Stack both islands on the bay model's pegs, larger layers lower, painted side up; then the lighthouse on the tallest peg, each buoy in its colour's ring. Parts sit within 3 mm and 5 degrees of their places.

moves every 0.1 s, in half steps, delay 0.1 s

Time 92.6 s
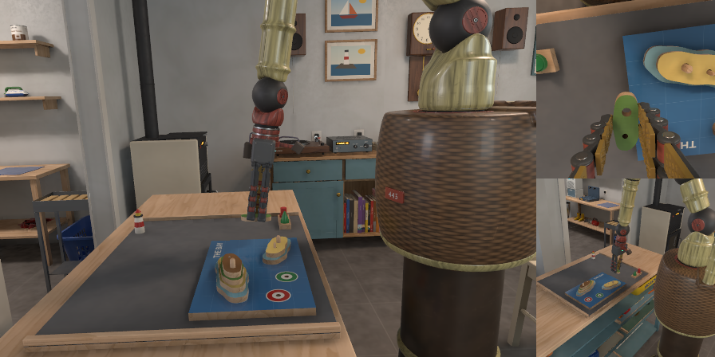C512 R491567470487599501500501400030e528397471

R520500468500436500500
R520498468500436502500
R520496468498434502500
R520498468498434500500
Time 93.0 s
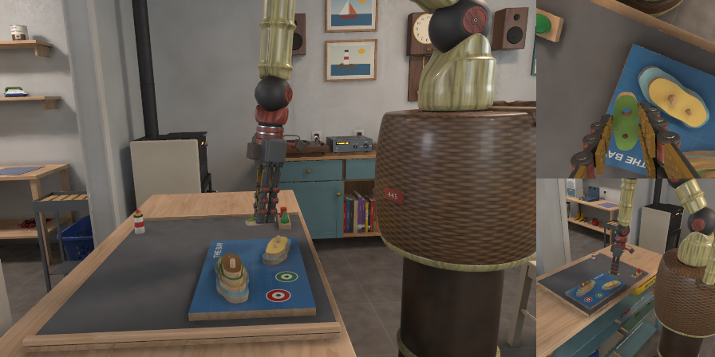C512 R494567463488599494547500412030e525395469

R521502466500436500500
R521502464500436500500
R523500463500436500500
R525502461498438500500
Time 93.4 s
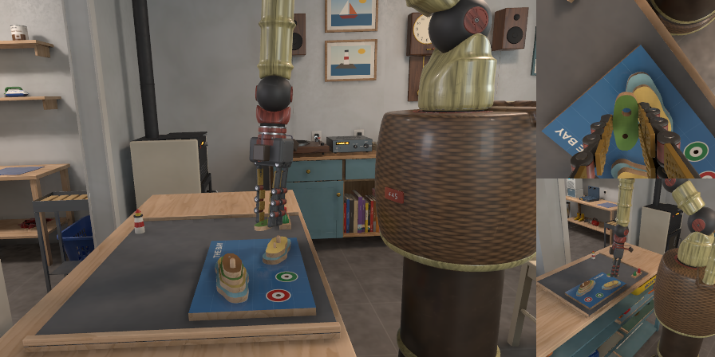C512 R497567456493599489583500445030e522395466

R523504465498448500500
R520508472500468500500
R513508482500486500500
R507504491
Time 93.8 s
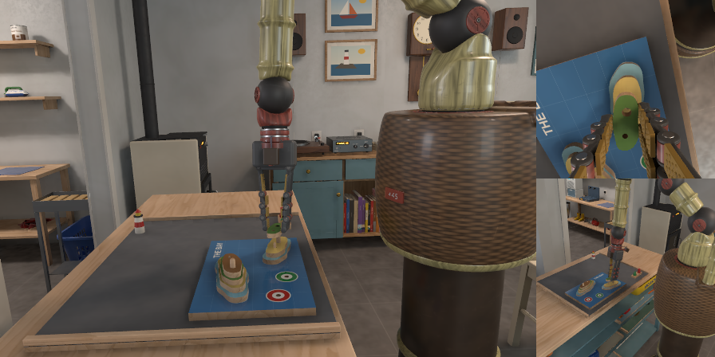C512 R501568448498599487598499479030e521396461

hold
hold
hold
hold
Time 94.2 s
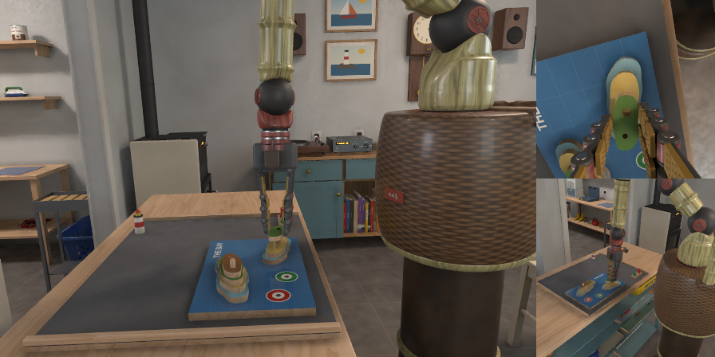C512 R502569447498599486598499481030e521396460

R506500501500500502500
R506502503
R506500503
hold
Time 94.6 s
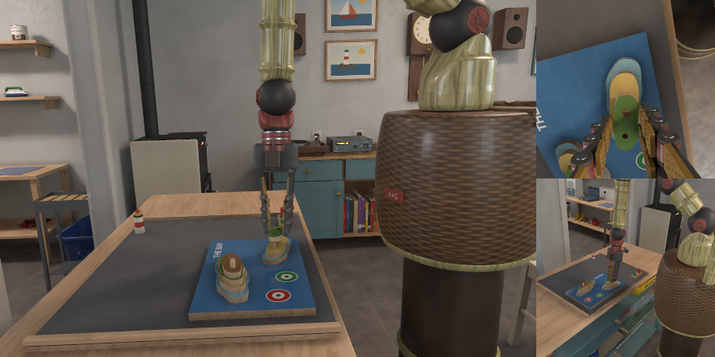C512 R502569447498599486598500481030e521397460

hold
hold
R506502503
R504506503
R501508504
